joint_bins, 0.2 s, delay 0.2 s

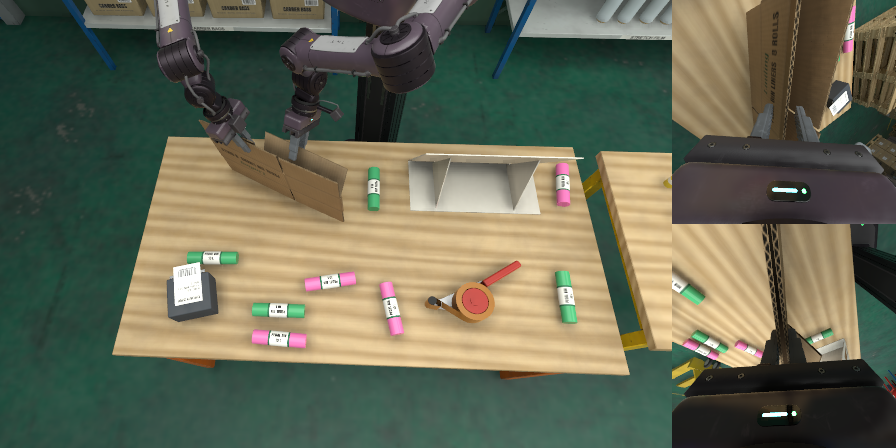R joints 74 39 -89 87 -71 6 42, 487 -111 266, -11 33 -94, -99 -9 9, 11. L joints 93 8 -118 109 -71 -34 105, 434 17 267, 47 5 -88, 88 4 47, 31. Torso joints 934. Base. Camera 884 439 1153, -34 -23 -91, -54 84 -1

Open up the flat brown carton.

128 128 128 128 128 128 128 0 128 128 128 128 128 128 128 1 128 128 128 128
